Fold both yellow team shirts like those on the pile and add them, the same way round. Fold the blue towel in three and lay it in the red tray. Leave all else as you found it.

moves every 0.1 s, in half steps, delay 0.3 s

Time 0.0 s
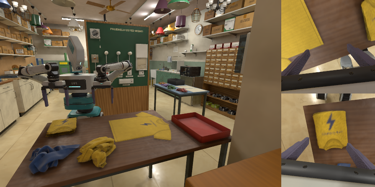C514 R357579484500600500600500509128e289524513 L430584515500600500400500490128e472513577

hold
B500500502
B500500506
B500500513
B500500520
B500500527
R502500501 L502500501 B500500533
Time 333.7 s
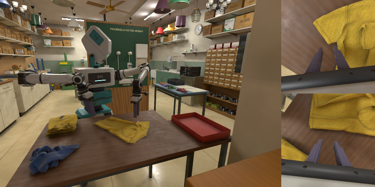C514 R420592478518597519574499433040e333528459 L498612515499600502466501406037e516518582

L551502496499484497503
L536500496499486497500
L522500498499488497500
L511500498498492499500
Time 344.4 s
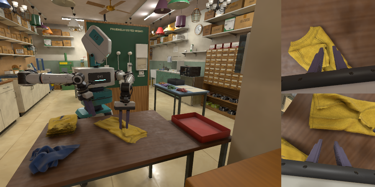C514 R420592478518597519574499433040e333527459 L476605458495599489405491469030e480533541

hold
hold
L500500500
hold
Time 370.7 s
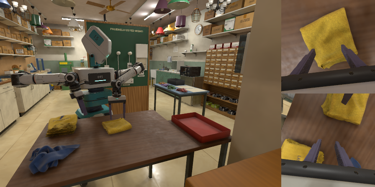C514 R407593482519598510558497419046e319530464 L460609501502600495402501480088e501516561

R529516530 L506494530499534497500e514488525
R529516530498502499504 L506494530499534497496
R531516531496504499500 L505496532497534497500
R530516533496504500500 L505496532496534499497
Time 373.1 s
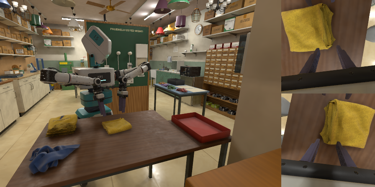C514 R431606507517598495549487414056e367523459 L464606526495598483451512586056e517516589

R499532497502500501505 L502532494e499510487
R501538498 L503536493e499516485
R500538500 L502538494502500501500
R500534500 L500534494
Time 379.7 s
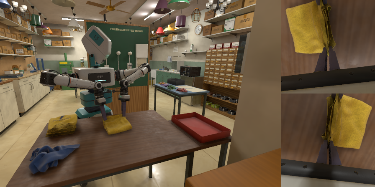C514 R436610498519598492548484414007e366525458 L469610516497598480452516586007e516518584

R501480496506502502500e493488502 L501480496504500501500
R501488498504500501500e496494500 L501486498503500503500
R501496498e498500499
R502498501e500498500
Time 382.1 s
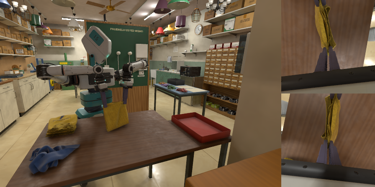C514 R441579486511599506552500414007e362516460 L473579505490599494449500586007e509508578

R481466493499490502500 L474466501500490500500
R478466490499490502500 L469466503500490500500
R476466491502490501500 L467466503500490500500
R474468490502490501500 L464468504502490501500
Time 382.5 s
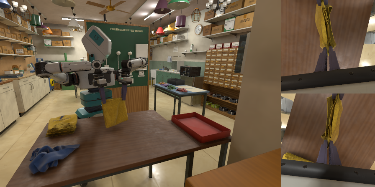C514 R439573485511599507557499418007e360514460 L470573505490599493443500582007e508505578

R472472489500490500500 L463472503502490501500e480474497
R472474489500490500500 L463472503499490502500
R473476492499490502500 L464474504499490502500
R475478493499490502500 L464478504500490500500
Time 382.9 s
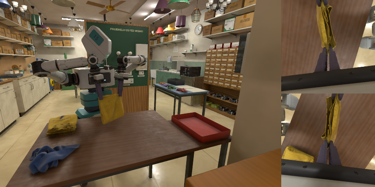C514 R433565483510599508564500423007e354512461 L462565506491599492436500577007e503499577

R474480490500488500500 L464482504500490500500
R471482491500488500500 L459484506500490500500
R468484494499490502500 L455484507500490500500
R467486496499490502500 L453482506500490500500
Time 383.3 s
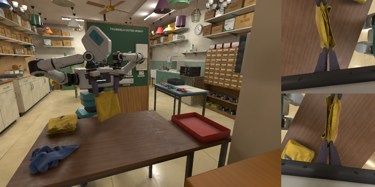C514 R427560481509599509569500428007e349512461 L454559507491599491431501572007e499494576

R465486497500488500500 L452484508501488503500e471476493
R463486497500488500500 L450484509501488503500
R463486497500490500500 L450486509500490500500
R464486499500490500500e470500506 L450488507500490500500
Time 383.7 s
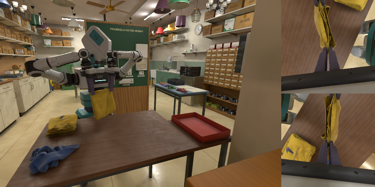C514 R421557480508599509574500433007e345512461 L446556508492599491426501567007e496491574

R464488499499488502500e472498507 L452488508500490500500
R468490499501490503500 L457488507500490500500
R473492498501490503500 L464492506500490500500
R477494498500488500500 L469494503499488502500
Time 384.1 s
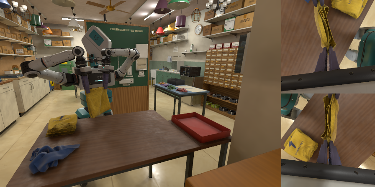C514 R412553479508599510580499440006e337513462 L433553510493599490420500560007e487486572

R485496501500488500500 L477494504499488502500
R489496502500490500500 L486496503500490500500
hold
hold
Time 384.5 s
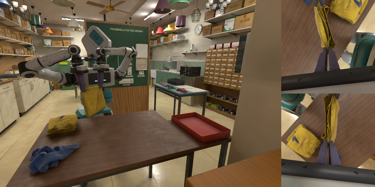C514 R407551479507599510585499447006e333514463 L426551511493599489415500553007e483483572

hold
hold
hold
hold
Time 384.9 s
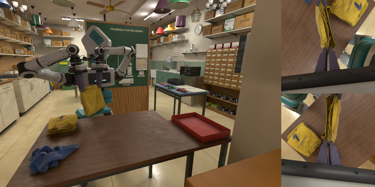C514 R406551479507599511586500450006e333515463 L425551511494599489414500551007e482482571

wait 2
B500500497
B500500488
B500500475
R498500499 B500500463
B500500452
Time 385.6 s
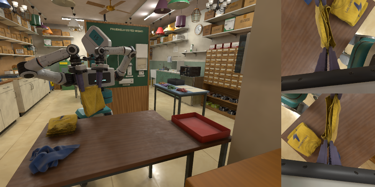C514 R404551479507599511586500448006e331514464 L424551511494599489415500552007e482483570

R498500499 L497500501 B500500443
B500500435
R498500499 B500500430
B500500426
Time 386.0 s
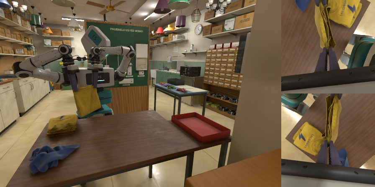C514 R390551478508599510578500437006e316515473 L414551507492599490422500563007e479483558

B500500424
B500500424
R499500502 L498498499 B500500426
B500500430
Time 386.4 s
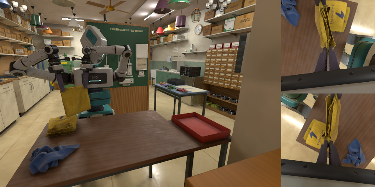C514 R370551480510599508564500423006e299515487 L399551504491599492436500577007e474482544

L500500500 B500500437
B500500445
B500500455
R501500498 B500500466
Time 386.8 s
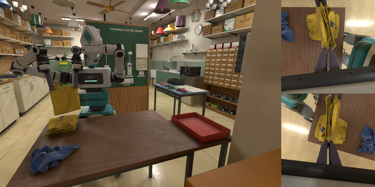C514 R346551489512599505544499410006e277515516 L379551505489599495456500590007e461482523

L502500501 B500500477
R503500499 B500500489
L503500499
hold
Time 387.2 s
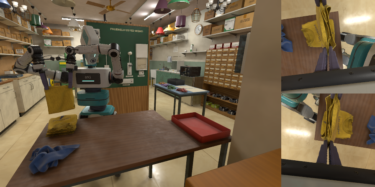C514 R336551494512599504534499406006e270515529 L371551507489599496466500594007e454482516

hold
hold
hold
hold
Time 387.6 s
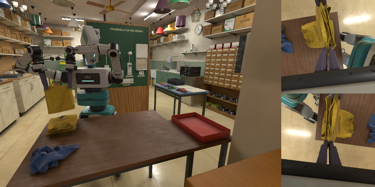C514 R336551495512599504534500406006e270515529 L371551507488599496467500594007e454483516

hold
hold
hold
hold
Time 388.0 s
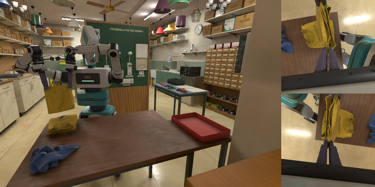C514 R336551495512599504534500406006e270515529 L371551507488599496467500594007e454483516

hold
R499502502504500501500 L499502502504500501500
R500506506507500503500 L500506506507500503500
R499512508509500504500 L499512508509500504500
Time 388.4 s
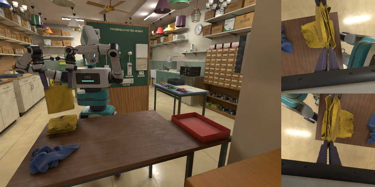C514 R336551495512599504534500406006e270515529 L371551507488599496467500594007e454483516

R498518510509500504500 L498516510509500504500
R498522512509500504500 L500520513509500504500
R500524513509500504500 L500524513509500504500
R500526513509500504500 L499526515509500504500
